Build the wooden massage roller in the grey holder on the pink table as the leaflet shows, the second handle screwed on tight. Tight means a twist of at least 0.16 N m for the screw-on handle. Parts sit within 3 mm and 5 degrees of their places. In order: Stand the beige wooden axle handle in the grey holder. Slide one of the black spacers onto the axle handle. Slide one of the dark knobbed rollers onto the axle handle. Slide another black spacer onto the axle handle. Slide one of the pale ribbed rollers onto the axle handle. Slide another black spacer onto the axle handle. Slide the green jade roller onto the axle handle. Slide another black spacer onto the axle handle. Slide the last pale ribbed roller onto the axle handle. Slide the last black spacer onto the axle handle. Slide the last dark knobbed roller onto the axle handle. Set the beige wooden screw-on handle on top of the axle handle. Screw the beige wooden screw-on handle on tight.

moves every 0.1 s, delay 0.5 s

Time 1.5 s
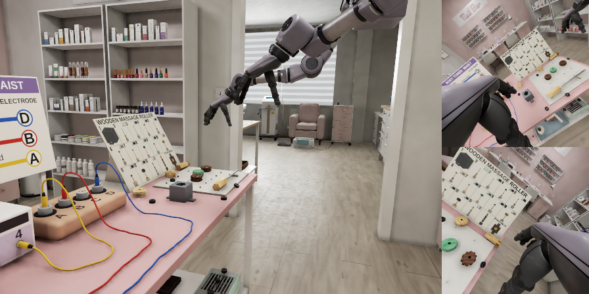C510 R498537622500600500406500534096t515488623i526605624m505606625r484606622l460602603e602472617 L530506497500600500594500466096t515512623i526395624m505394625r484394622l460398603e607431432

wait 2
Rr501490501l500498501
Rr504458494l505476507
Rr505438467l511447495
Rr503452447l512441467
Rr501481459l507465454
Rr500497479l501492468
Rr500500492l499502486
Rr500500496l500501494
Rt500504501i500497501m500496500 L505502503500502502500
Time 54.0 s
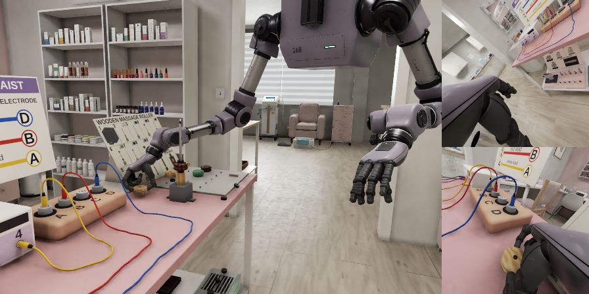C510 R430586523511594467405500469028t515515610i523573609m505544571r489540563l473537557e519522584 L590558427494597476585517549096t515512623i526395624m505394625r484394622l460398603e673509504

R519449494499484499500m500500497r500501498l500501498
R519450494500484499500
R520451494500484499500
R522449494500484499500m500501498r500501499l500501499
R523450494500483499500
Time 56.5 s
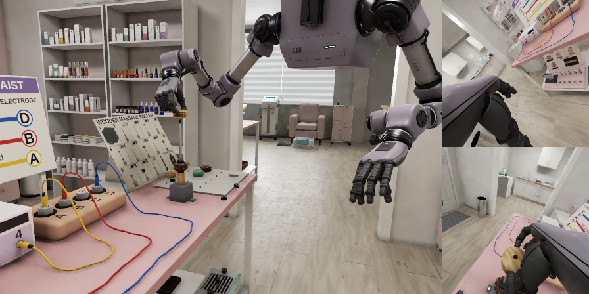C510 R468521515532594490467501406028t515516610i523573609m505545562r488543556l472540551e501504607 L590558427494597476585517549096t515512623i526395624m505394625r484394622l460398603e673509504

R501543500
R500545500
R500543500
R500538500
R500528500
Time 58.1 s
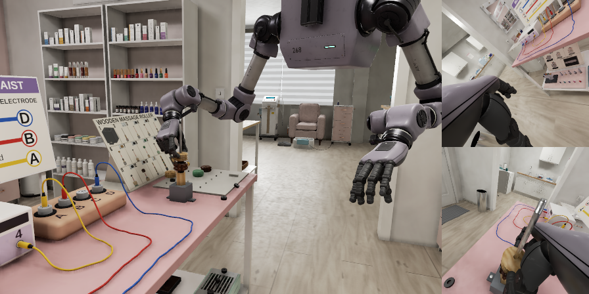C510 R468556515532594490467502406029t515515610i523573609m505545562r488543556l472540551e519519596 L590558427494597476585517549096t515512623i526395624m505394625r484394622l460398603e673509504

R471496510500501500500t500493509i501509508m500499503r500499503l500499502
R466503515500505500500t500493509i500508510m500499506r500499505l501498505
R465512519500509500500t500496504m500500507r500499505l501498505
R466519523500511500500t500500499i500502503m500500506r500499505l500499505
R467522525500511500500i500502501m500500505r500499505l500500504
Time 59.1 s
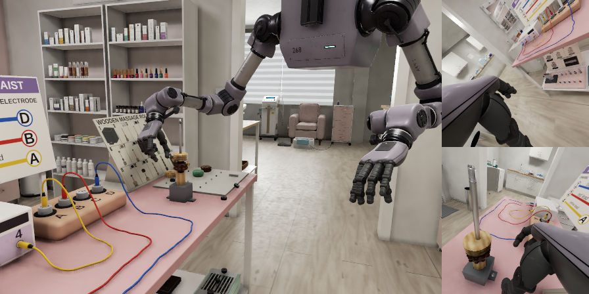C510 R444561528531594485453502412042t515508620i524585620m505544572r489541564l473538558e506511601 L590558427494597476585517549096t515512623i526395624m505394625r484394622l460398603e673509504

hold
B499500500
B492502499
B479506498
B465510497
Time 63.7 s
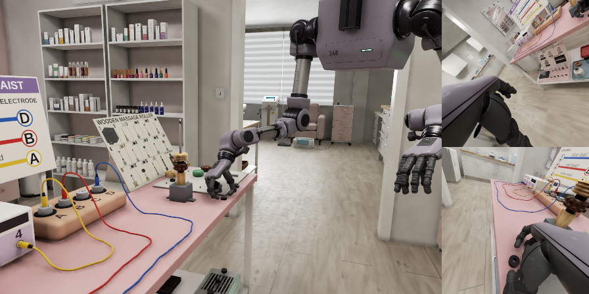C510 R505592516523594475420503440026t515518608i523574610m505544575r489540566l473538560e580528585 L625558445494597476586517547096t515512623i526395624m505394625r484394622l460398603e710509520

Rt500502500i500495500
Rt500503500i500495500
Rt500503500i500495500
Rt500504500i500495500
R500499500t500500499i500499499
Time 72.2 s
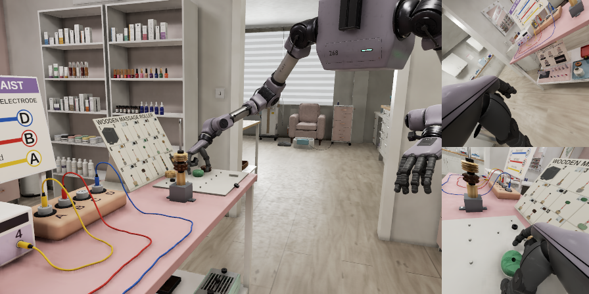C510 R478587584515594469410500457041t515509618i524587623m505543574r489540566l473538560e559506640 L625558445494597476586517547096t515512623i526395624m505394625r484394622l460398603e710509520

Rt500500499i500495496
Rt500503500i500499500
Rt500506499i500497500l500500499
R500499500t501510499i500495500m500500497r500500497l500500497
R500493500t501510498i500492498
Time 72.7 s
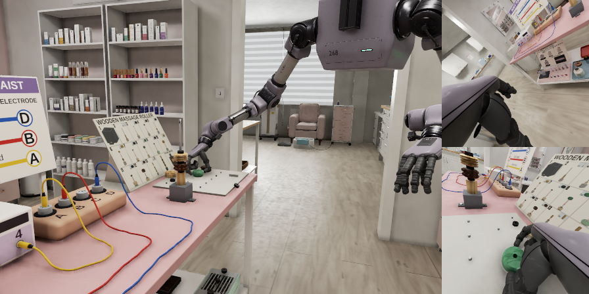C510 R478588584515594469410500457031t516516609i524579612m505543574r489540566l473538560e559507639 L625558445494597476586517547096t515512623i526395624m505394625r484394622l460398603e710509520

R499485499t501508498m500500497r500500497l500500498
R498474495501497500500i499491498m500500497r500500497l500500498
R497466488502495499500m500500497l500500498
R494459477502492498500m500500497r500500497l500500498
R493458469501491498500m500500497r500501497l500501498
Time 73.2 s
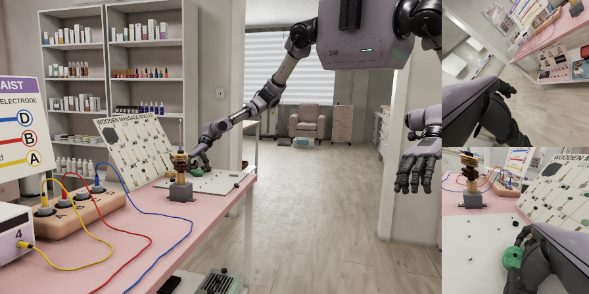C510 R478587584515594469410500457027t515519609i524578611m505543571r489540563l473538557e559506640 L625558445494597476586517547096t515512623i526395624m505394625r484394622l460398603e710509520

R492458465500491499500
R493459463500491499500m500500497r500501498l500501498
R493459462500491499500
R493460462499492500500
R494459462499492500500m500501499r500501499l500501499
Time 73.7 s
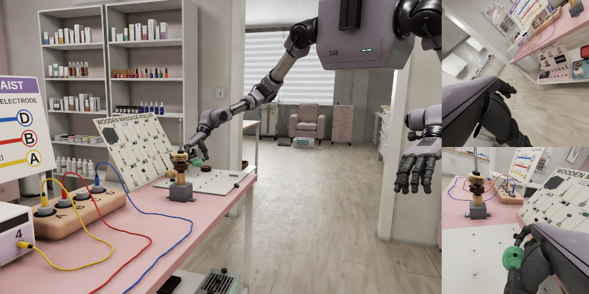C510 R476569575520594473415503448027t515519608i524578611m505543567r488541559l473538554e553500644 L625558445494597476586517547096t515512623i526395624m505394625r484394622l460398603e710509520

R494459462499493500500
R495459463498493500500
R495459463498493501500
R495460463498493501500
R496461461498493501500
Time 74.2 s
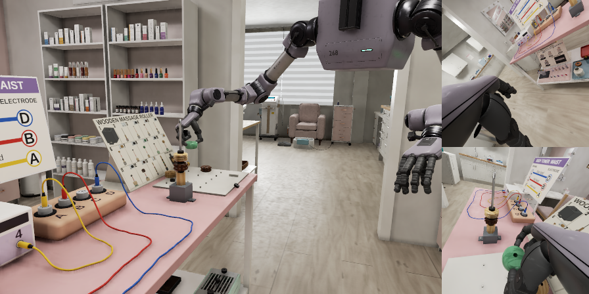C510 R472549557524594476423503436027t515519608i524578611m505543564r488542557l473539552e543503633 L625558445494597476586517547096t515512623i526395624m505394625r484394622l460398603e710509520

R496463458499492501500
R496469458499492501500
R496480461500492500500
R497492467502493500500
R499505481
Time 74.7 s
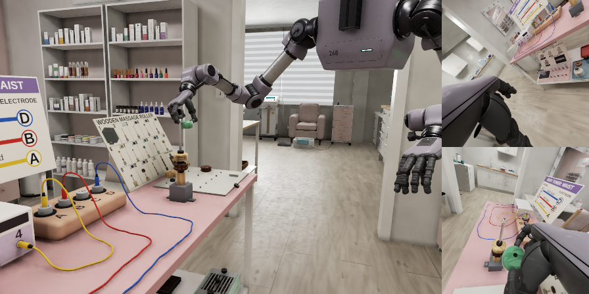C510 R470526537526594477432500426027t515519608i524578611m505544563r488542556l472540551e534507611 L625558445494597476586517547096t515512623i526395624m505394625r484394622l460398603e710509520

R500512492
R500510500500500500500
hold
hold
hold
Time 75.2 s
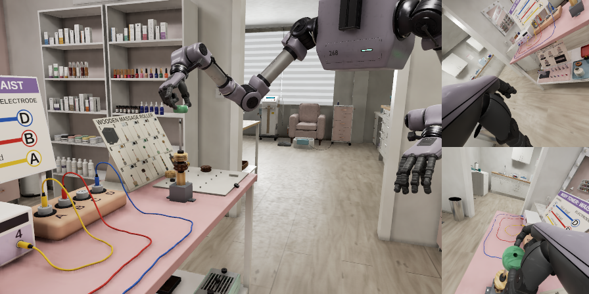C510 R468515516528594481443500418027t515519608i524578611m505544563r488542556l472540551e529507584 L625558445494597476586517547096t515512623i526395624m505394625r484394622l460398603e710509520

R500501501499500500500t503508499m500501499r500501500
R500503502498500500500
R500505502
R500506501
R500507500
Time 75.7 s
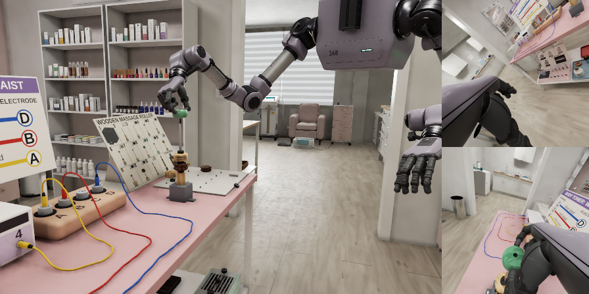C510 R468519516528594481443500418027t515519608i524578611m505544563r488542556l472540551e530507584 L625558445494597476586517547096t515512623i526395624m505394625r484394622l460398603e710509520

R500510500
R500517500
R500525500
R500533500
R500538500
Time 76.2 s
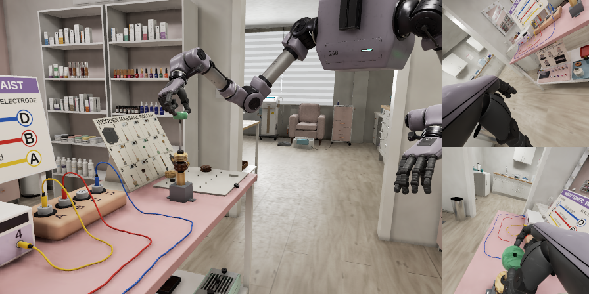C510 R468522516528594479443499418028t516519609i524578611m505545562r488543556l472540551e531508586 L625558445494597476586517547096t515512623i526395624m505394625r484394622l460398603e710509520

R500534500
R500528500
R500521500
R500513500
R500506500500500500500
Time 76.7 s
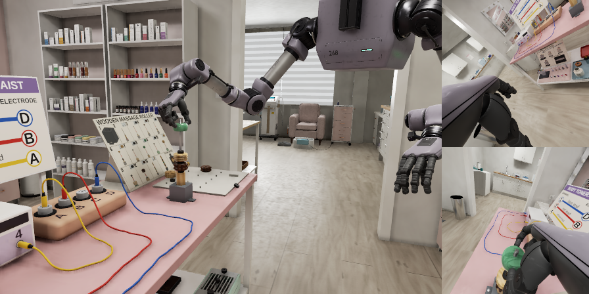C510 R468535516528594479444499417028t516519609i524578611m505545562r488543556l472540551e535512586 L625558445494597476586517547096t515512623i526395624m505394625r484394622l460398603e710509520

R500501500
hold
hold
R500500500t500504499i499496499
R500501500t501500500i500499500
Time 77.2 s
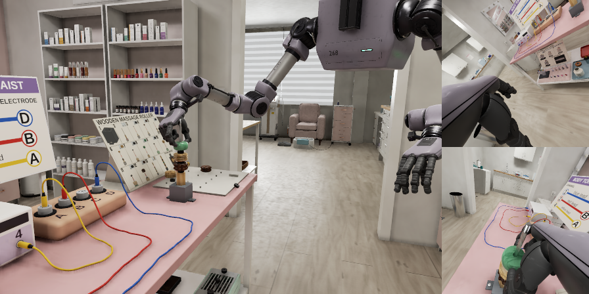C510 R468547516528594479444499417028t516519609i524578611m505545562r488543556l472540551e537513585 L625558445494597476586517547096t515512623i526395624m505394625r484394622l460398603e710509520

Rt500499500i500500501
R499500500i500501502
R495499504t500499500i500501502
R490497508t500499500i500501503
R482495513t500495503i500504506
R478495517500501500500t500494506i500503504m500499504r500498504l500499503
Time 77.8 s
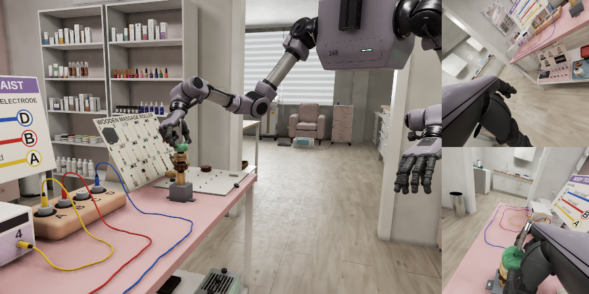C510 R468547516528594479444499417029t516518609i524579612m505545562r488543556l472540551e537513585 L625558445494597476586517547096t515512623i526395624m505394625r484394622l460398603e710509520

R486503521501507503500i500501500m500498507r500497506l500498505
R498512525503512506500i500499498m500498507r500497507l501498505
R515523530504514506500t500499501m500500506r500499505l500499504
R526527531503513507500m500500505r500500504l500500503
R535527528502509507500
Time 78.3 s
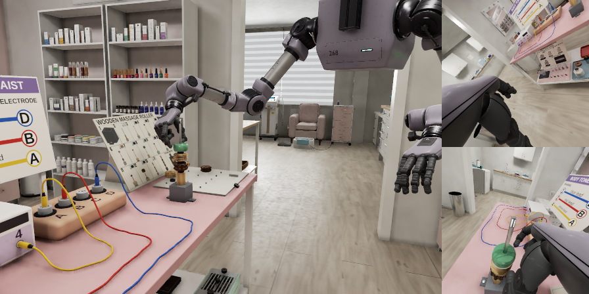C510 R461546522529594479443499418036t516513612i524583619m505545563r488543557l472539552e532510588 L625558445494597476586517547096t515512623i526395624m505394625r484394622l460398603e710509520

R540526524501506506500m500500502
R545525519501503506500l500500501
R548524514500501506500
R548522511500500506500
R549521510500500506500
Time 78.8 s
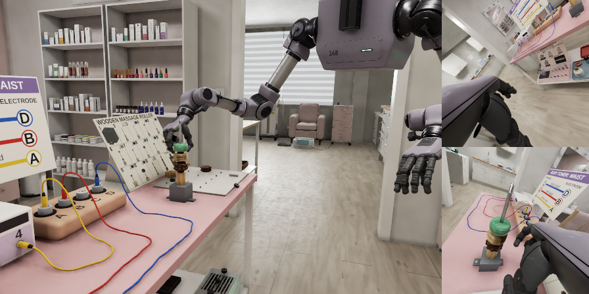C510 R469557537512597480427495432037t516511615i524582617m505543573r489540566l473538559e549518606 L625558445494597476586517547096t515512623i526395624m505394625r484394622l460398603e710509520

R550521510499500506500
R549520510499500506500
R546520510500501506500
R541520508500502506500
R526520505500501504500
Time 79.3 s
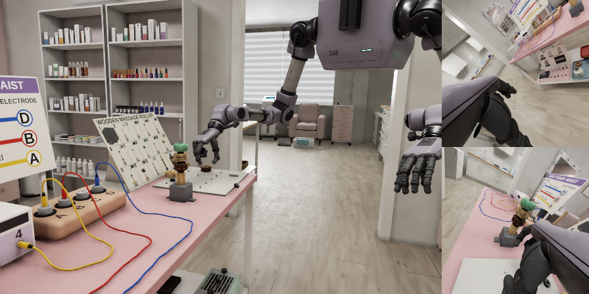C510 R497570545499598480426486435037t516511615i524582617m505543574r489540566l473538560e578523618 L625558445494597476586517547096t515512623i526395624m505394625r484394622l460398603e710509520

R511519502500500502500
R502511500
R501504500
R501501500500500500500
hold
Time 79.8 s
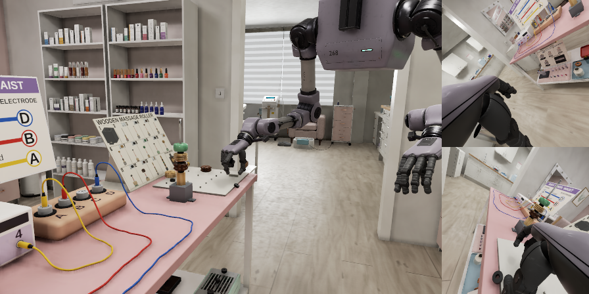C510 R517581550489597480426478436037t516511615i524582617m505543574r489540566l473538560e605521618 L625558445494597476586517547096t515512623i526395624m505394625r484394622l460398603e710509520

R499501500t500502498i500498498
R499507500t500505493i500495493
R499513500500501500500
R500515500t500504496i500496496
R501515500t500505499i500496499
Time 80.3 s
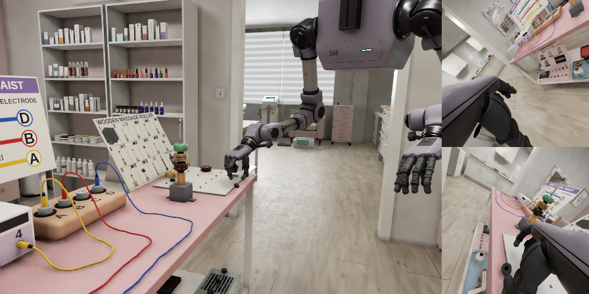C510 R517583549488597480427478436037t516511615i524582617m505543574r489540566l473538560e606521617 L625558445494597476586517547096t515512623i526395624m505394625r484394622l460398603e710509520

R500512500i500495500
R500508500t500506500i500495500
R500504500i500495500
R500502500i500495500
Rt500502500i500495500
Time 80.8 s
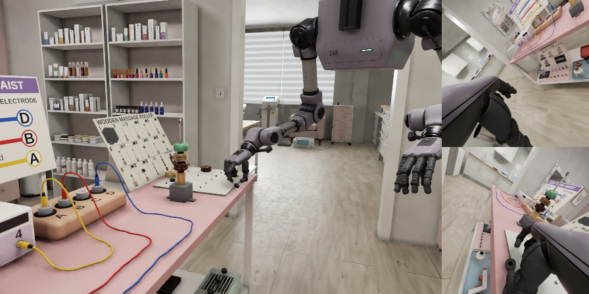C510 R517589550488597480426478436027t516517608i524575610m505543574r489540566l473538560e605522615 L625558445494597476586517547096t515512623i526395624m505394625r484394622l460398603e710509520

Ri500495500
Rt500502500i500495500
Rt500503500i500495500
Rt500503500i500495500
Rt499504500i499495500
